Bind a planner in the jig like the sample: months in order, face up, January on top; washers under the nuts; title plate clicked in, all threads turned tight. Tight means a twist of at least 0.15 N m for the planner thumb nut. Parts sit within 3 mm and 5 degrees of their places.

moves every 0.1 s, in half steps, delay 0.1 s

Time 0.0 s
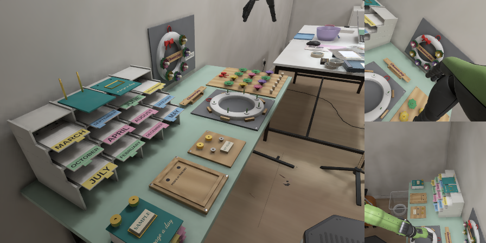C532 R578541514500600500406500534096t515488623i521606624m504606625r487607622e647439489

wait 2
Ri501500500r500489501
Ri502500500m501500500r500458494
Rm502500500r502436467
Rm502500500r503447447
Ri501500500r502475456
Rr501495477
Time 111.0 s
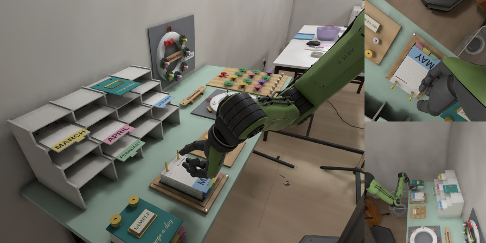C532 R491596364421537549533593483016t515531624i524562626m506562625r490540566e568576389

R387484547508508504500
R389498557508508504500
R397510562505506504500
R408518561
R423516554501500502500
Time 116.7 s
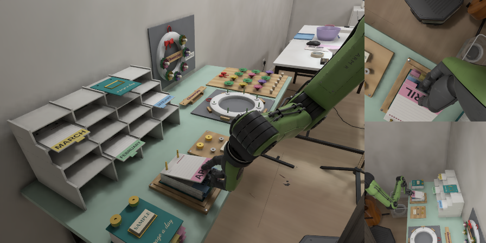C532 R512610364431548555541588476002t515538624i525555626m506555625r490543556e581582389

Rt500494500i499508500m500507500r500499502
Rt500494500i499507500m500507500r500499505
Rm500504501r500499505
Rt500498501i500501500r500499506
Rr500499505
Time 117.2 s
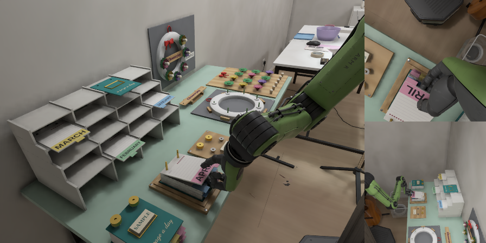C532 R512610364431548555542588476016t515531624i524563626m506562626r490542561e581582389

R508502494499498498500r500499504
R524506486497498495500
R539504479494498494500
R543496474492498496500r500500501
R525470483493490504500
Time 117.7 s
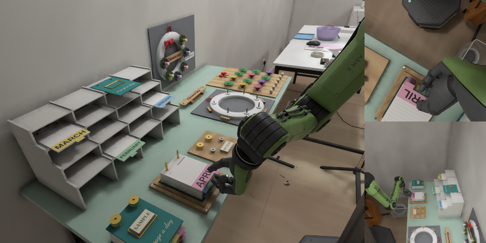C532 R519611359432552551545585473016t515531625i524562626m506562626r490541565e585584388

R492434498498480518500
R448424506504474524500
R405442501511476517500
R378458497515478512500
R371460497516478509500
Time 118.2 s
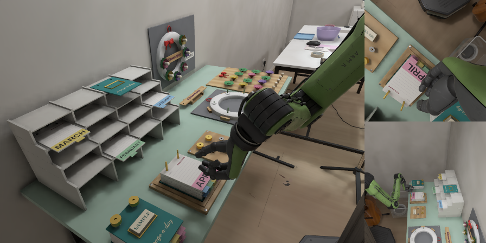C532 R501595358416538538536592486016t515531625i524562626m506562626r490541566e575579390

R374458505517480508500
R375460514516480506500
R374468519516480506500
R371478526515480504500
R372486535517480503500
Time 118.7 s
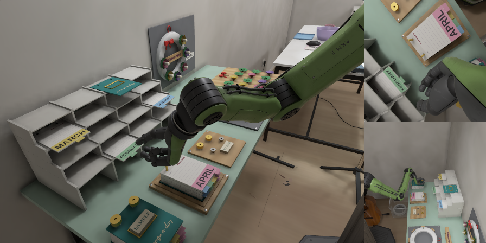C532 R462584363407528525531595509016t515531625i524562626m506562626r490541566e556568384

R376490542516482502500
R387498537510484501500
R402510522501490497500
R419514508495494496500
R438508501493494497500
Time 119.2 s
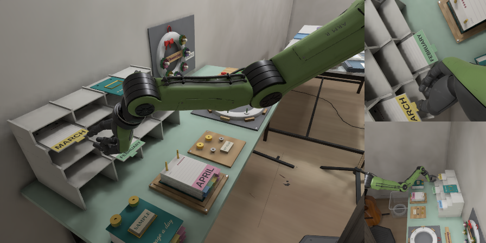C532 R436585370406528517531594516016t515531625i524562626m506562626r490541566e542552374

R454502499493496497500
R467500501493496497500
R477500501496496498500
R483502499496496498500
R486500500496496501500
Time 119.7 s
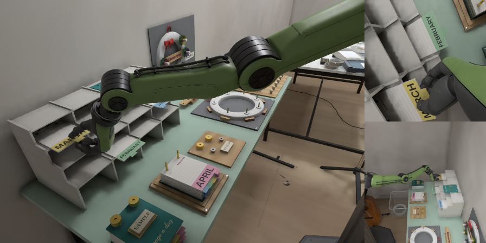C532 R427585370406531511532594513016t515531625i524562626m506562626r490541566e534537367

R488500501
R494500502497498502500
hold
hold
R500500500
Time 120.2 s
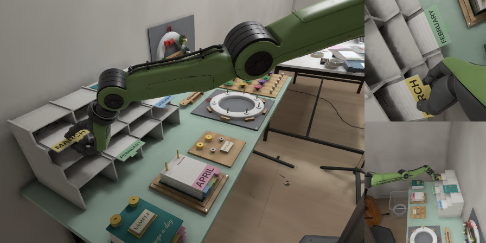C532 R425585370405530509531594511016t515531625i524562626m506562626r490541566e532532366

hold
hold
Rt500506500i500494500m501494500
hold
Rt500506500i500494500m500494500
Rt500506500i500494500m500494500
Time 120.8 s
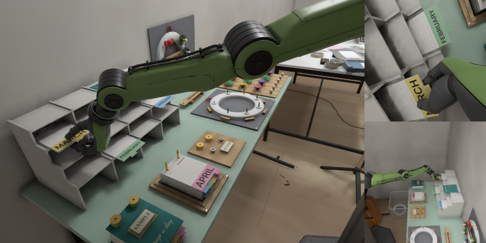C532 R425585370405530509531594511006t515536625i524558626m507557626r490541566e532532366

Rt500505500i500494500m500494500
Rt500509497i499495498m500496498
Rt504532483i496484492m498486491r500500498
Rt508550464i493475485m497477483r500500497
R505488497500500493500t510554455i492470481m496473479
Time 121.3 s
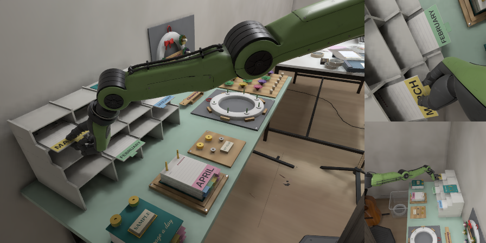C532 R425585370405530509531595511000t516540624i525554625m508552625r490541565e532532366

R513466491499502481500i491469481m495472479r500500497
R527454482498504472500t510552457r500500497
R545464470498506465500
R543484471503504476500r500500497
R523498484511502502500
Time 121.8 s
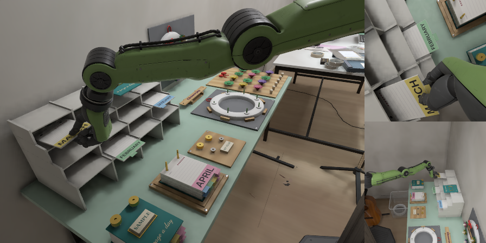C532 R432578365414550511551586509000t515542623i524554625m506553625r490541561e531528363

R512508497512498521500r500501497
R522506490509496525500
R542502477506496523500
R563498465502496521500r500501498
R583488459498498516500
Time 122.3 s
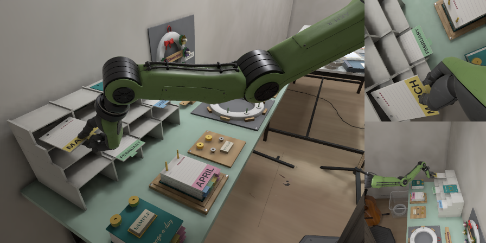C532 R440579361407534513536592517000t515542623i524554625m506553625r490542557e543554372

R599490465496500512500
R608516488494502513500
R613540511494502516500
R615548522494500513500
R614550523492498510500
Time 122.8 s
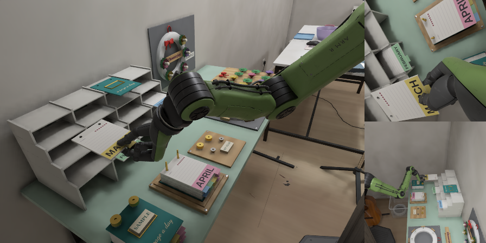C532 R472584358403521512522597513000t515542623i524554625m506553625r490542556e563572390

R611550522490496507500
R613548521491496504500
R613548521487496499500
R607544520488496496500
R588534516489498495500
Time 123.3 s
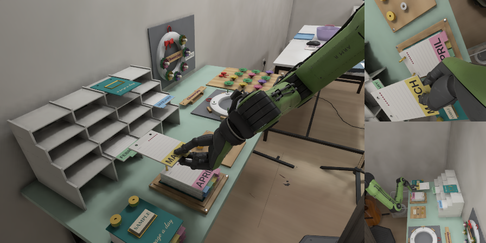C532 R503597364402520507520598503000t515542623i524554625m506553625r490542556e585574413

R563526511492500496500
R529514504496500498500
R507504500
hold
R499500498500500500500
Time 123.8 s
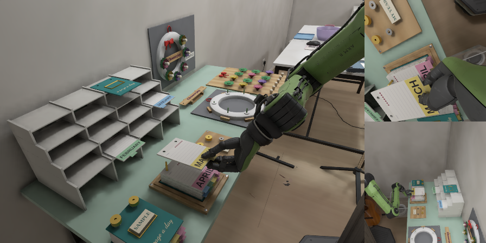C532 R511600365403522506522597500000t515542623i524554625m506553625r490542556e590572419

R500500500t510551459r500501500
hold
hold
R499500503
hold
R500500500
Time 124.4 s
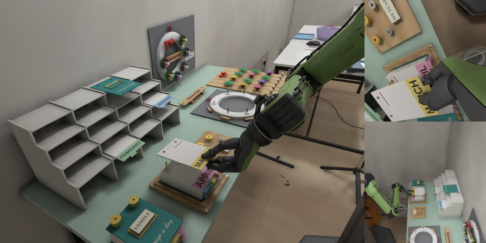C532 R511601365403522506522597500000t515542623i524554625m506553625r490543556e590572419

hold
hold
R502508499506500494500
R504522495513502487500
R504526495510502486500
R502522496
